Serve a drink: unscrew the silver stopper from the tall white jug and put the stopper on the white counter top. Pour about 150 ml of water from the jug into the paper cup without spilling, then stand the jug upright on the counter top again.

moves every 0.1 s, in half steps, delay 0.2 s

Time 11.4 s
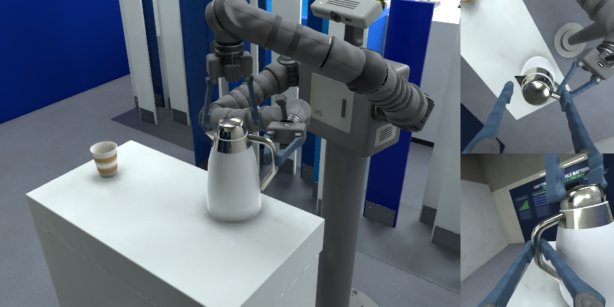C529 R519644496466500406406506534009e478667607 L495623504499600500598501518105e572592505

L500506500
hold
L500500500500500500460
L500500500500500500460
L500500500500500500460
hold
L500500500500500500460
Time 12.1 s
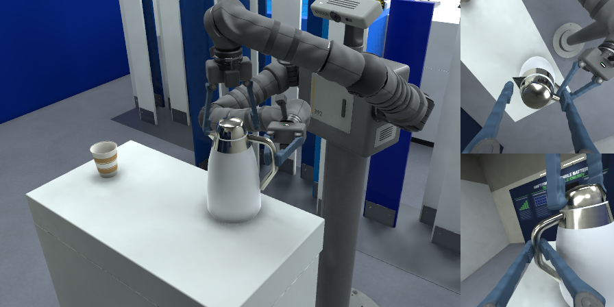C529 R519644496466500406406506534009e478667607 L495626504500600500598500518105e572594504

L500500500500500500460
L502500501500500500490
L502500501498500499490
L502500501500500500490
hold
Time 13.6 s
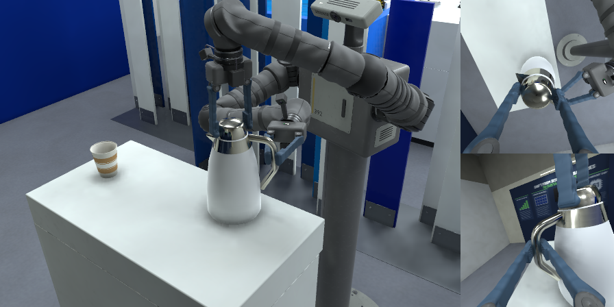C529 R519644497466500406406506533009e478668607 L495625503500600499585501553073e571594504

L501500503501358498500
L502500501501358498500e501496503
L502500501501358498500e501496503
L502500501500358500500e501498503
L501500503500358500500e499498502
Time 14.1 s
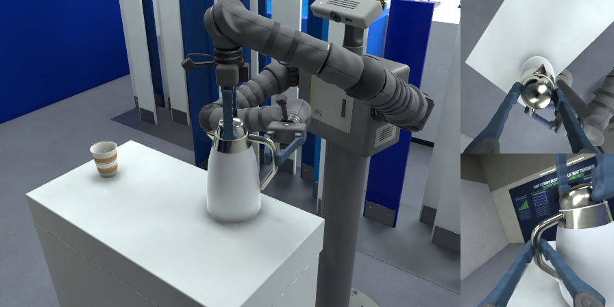C529 R519644496466500406406506534008e479667607 L495625504499600500501500600073e571595503

L501500503501358498500
L501500503501358498500
L502500501500358500500e501496503
L502500501500358500500e501496503
L502500501500358500500e502494504
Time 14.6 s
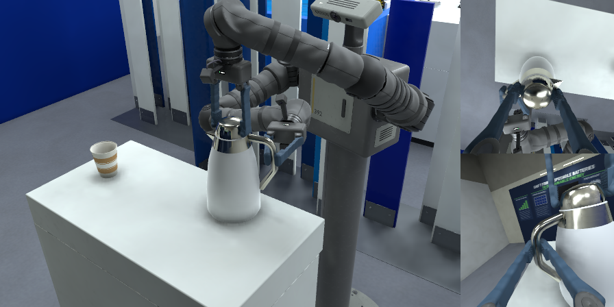C529 R519644496466500406406506534008e478667607 L495625504500600500416500555073e571595504

L502500501501358498500e498498503
L501500503501358498500e496500502
L501500503501360498500e498500503
L501500503501360498500e498498503
L501498503500360500500e498498503
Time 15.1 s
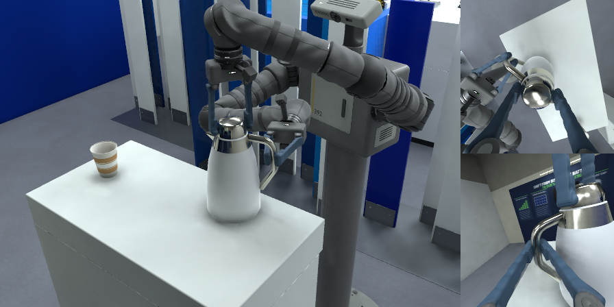C529 R519644496466500406406506534008e478667607 L495625504499600500409500458073e571595504

L502498501500358500500e499498504
L502498501500360500500e498498503
L502498501501362498500
L502498501501376498500
L502500501500398500500
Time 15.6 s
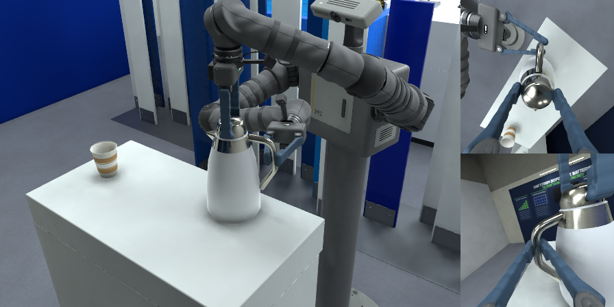C529 R519644496466500406406506534008e478667607 L495625504500600500486500401073e571595504

L500500500500434500500
L500500500500466500500
hold
hold
hold
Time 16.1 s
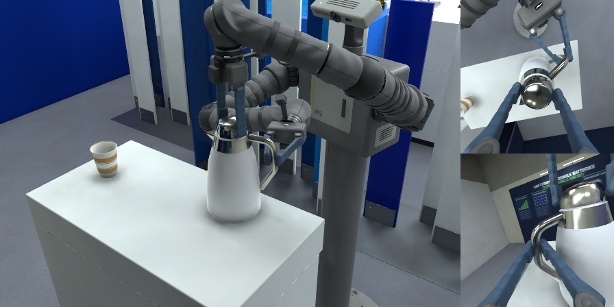C529 R519644496466500406406506534008e478667607 L495625504500600500549500413073e570596504

hold
L500496500
L500492500
L500488500
L502488501
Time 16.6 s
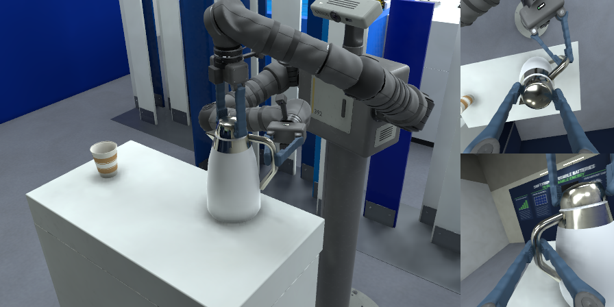C529 R519644496466500406406506534008e478667607 L495625504500600500550500414073e570596504

hold
hold
L499498502
hold
hold
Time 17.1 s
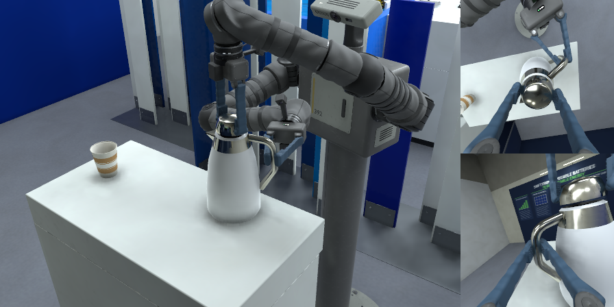C529 R519644496466500406406506534008e478667607 L495623504500600500550500414073e570594505

hold
L501490498499500502500
L501480496497502505500
L499466480493504510500
L498458460490506515500
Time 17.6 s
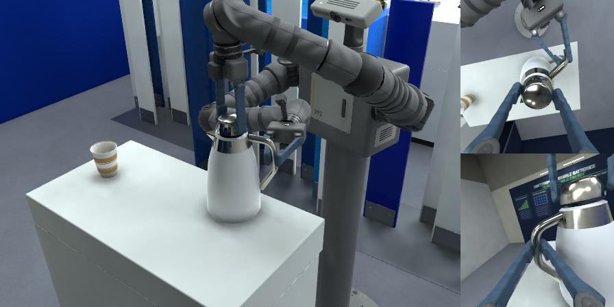C529 R519644496466500406406506534008e478667607 L495622504500600500550500414073e570594505

L498460427488510518500
L498472401486512522500
L500490380485514519500
L501510376485514516500
L501534379487514508500
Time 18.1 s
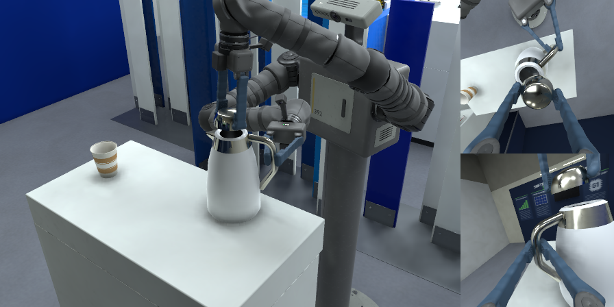C529 R519644496466500406406506534008e478667607 L495615494490599494546499411073e574592504

L499558385489514505500
L501576393493514500500
L502590403495514497500
L503602423497514493500
L502612442501514491500
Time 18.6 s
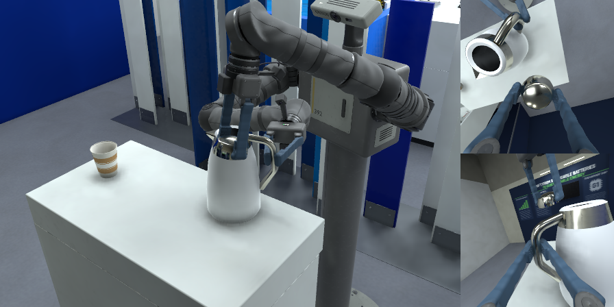C529 R519644496466501406406506534008e478667607 L495623470482598488537495407073e578599495

L502622461503514488500
L503628473507512486500
L503630485508512484500
L504628491510510485500
L503624495512510486500
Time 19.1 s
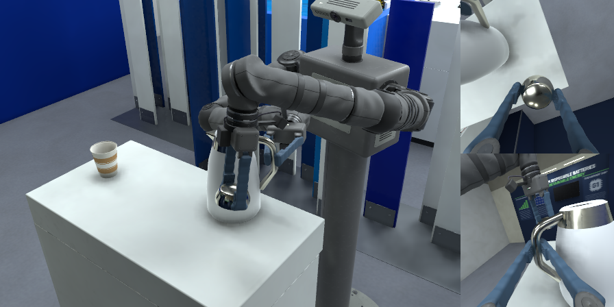C529 R519644496466500406406506534008e478667607 L495646458488599490527494404073e577611489

L503618499512508486500
L502604501509508489500
L501588503506506492500
L502566501503504495500
L502548501
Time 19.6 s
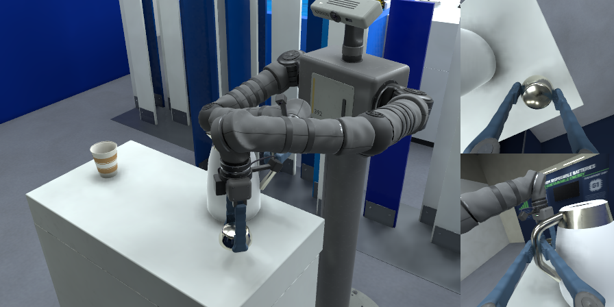C529 R519644496466500406406506534008e478667607 L495671457498600498520499402073e573624487

L500532500
L500520500500500500532
L500510500
hold
hold
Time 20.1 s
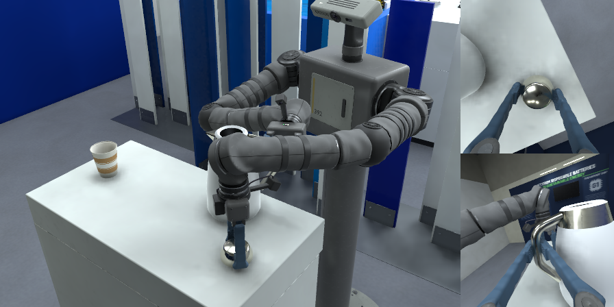C529 R519644496466500406406506534008e478667607 L496682457500600500518500402073e573629486

hold
hold
hold
hold
hold
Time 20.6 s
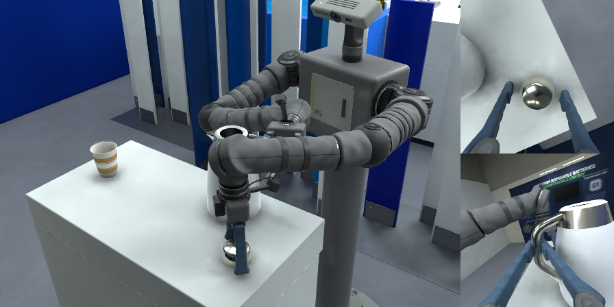C529 R519644496466500406406506534008e478667607 L496682457500600500518500402105e573629485

hold
R500492500 L500488500
R500484500 L500472500500500500519
R495468504501500503500 L503442499499500502500
R486450510500500500500 L508414498494500506500
R465440525498500499500 L517392497488500511500
R441436538497500493500 L528380494483500518500e569452471
R418440556495500485500 L542376491477500523500e597460458
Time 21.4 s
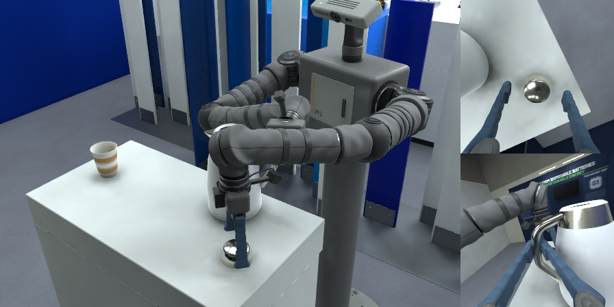C529 R518641496467502406406509533008e478666607 L496675456499600499518499402124e573625486

R401442566495500478500 L553378489474500528500
R392444573495500475500 L561388487470500531500
R389446573494500472500 L564402487473500530500
R388448575494500472500 L553426489477500523500
R387454574494502470500 L539448492485500516500
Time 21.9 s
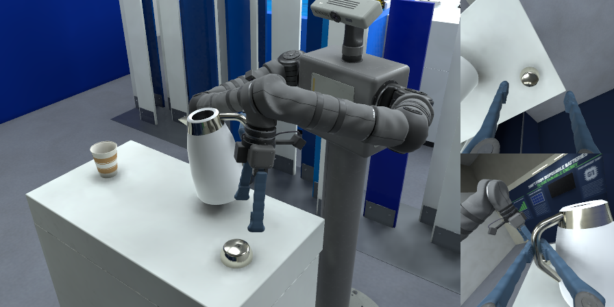C529 R502630506468505405409526532008e469661622 L504650455482597483519486403124e593617479

R381460575495502468500 L521470497492500509500
R379470574496502466500 L511486498
R379476574496502466500 L506496499499500502500
R378482575494502465500
R377484574494502465500e500500605
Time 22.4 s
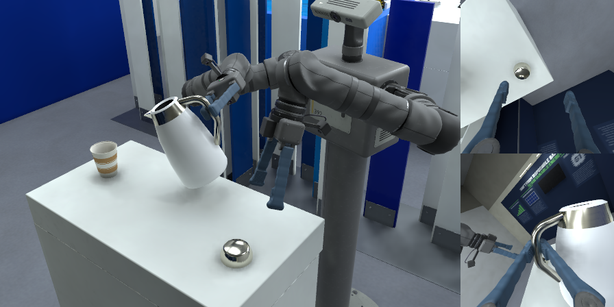C529 R478622521471509405419550530008e461658646 L512639453471591472521477405124e606616475

R377486574495500463500
R380490569495500463500
R388492565495502461500
R402500550495502461500
R416506536494502458500
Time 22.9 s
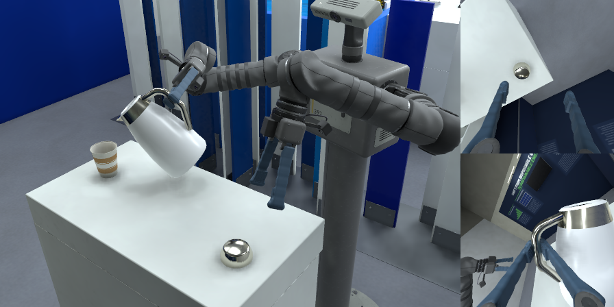C529 R453619536475514404436572527008e461657668 L512639453470591472521477405124e606616475

R431512521493502457500
R441512514494504455500
R450506510494504458500
R457496507495502461500
R461488505494502465500
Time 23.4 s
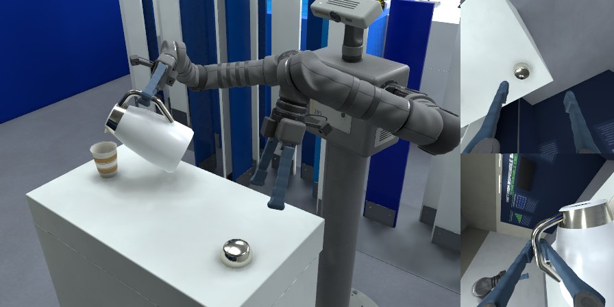C529 R435622543479517404462589524008e462657675 L512639453471591472521477405124e606616475

R466486504495500468500
R473486504496500473500
R481488504496502481500
R489492502496502488500
R497494501498502492500
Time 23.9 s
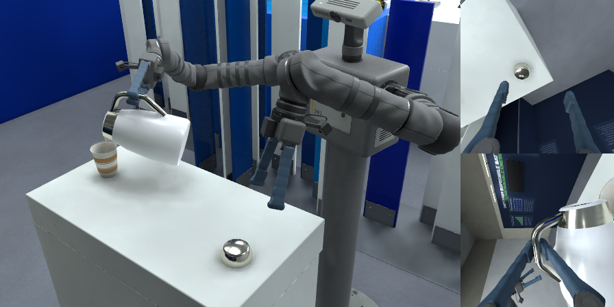C529 R427621544483519403484596522008e462655673 L512639453471591472521477405124e606616475

R500496500500500493500
hold
hold
hold
hold
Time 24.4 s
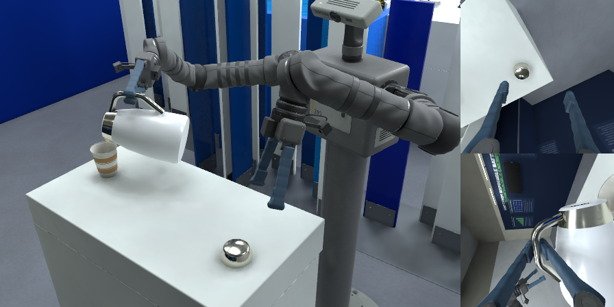C529 R426620544483519403489597521008e462655672 L512639453471591472521477405124e606616475

R502496501499498494500
hold
hold
hold
hold
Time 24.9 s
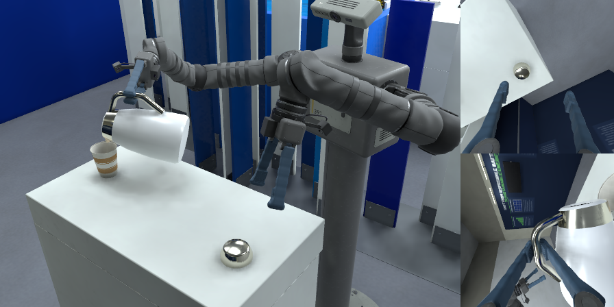C529 R426620544484519403489597521008e462655672 L512639453471591472521477405124e606616475

hold
hold
hold
hold
hold
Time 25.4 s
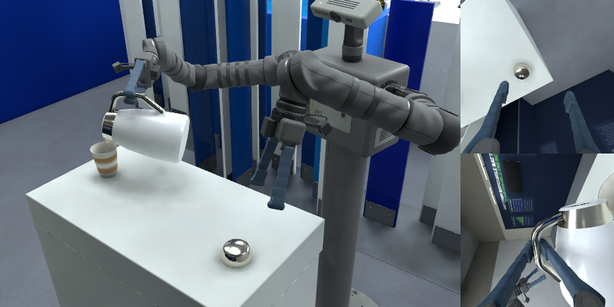C529 R426620544484519403489597521008e462655672 L512639453471591472521477405124e606616475

hold
hold
hold
R496492502500500493500
R491488503499502487500
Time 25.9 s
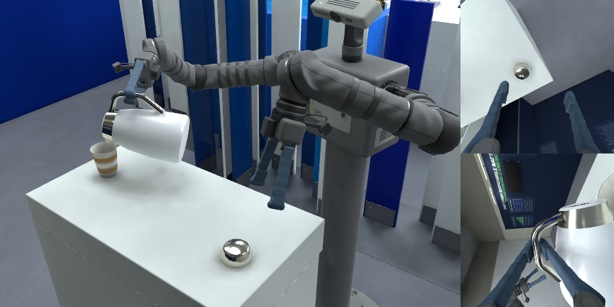C529 R426620544484519403489597521008e462655672 L512639453471591472521477405124e606616475

R485484505499502483500
R485486505499502483500
R485488505498502484500
R486488503497502486500
R486488503497502486500
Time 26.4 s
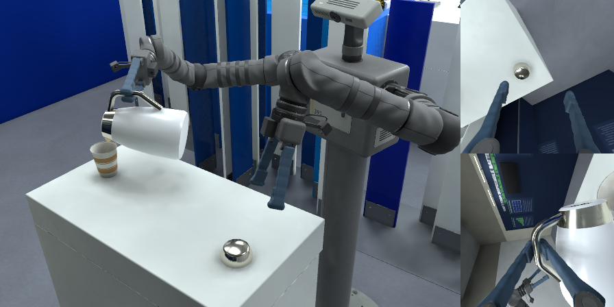C529 R424619545485520403495598521008e461654671 L512639453471591472521477405124e606616475

R487488501498502484500
R489488502498502484500
R489490502497502486500
R491490503498500489500
R491492503498500489500
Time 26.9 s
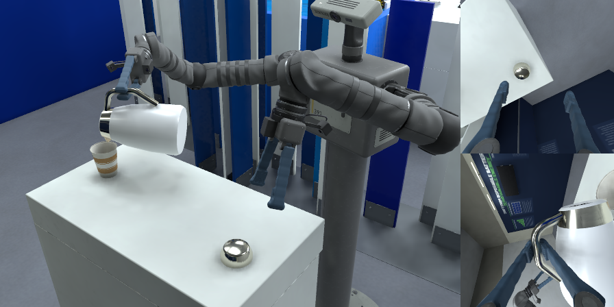C529 R421617545486520403503598520008e461652670 L512639453471591472521477405124e606616475

R493492503499500490500
hold
R499494502500500493500
hold
hold
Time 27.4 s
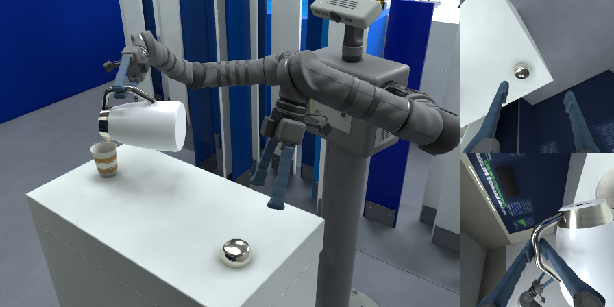C529 R419617546486520403508598519008e461652669 L512639453471591472521477405124e606616475

hold
hold
R500496500499500494500
hold
hold
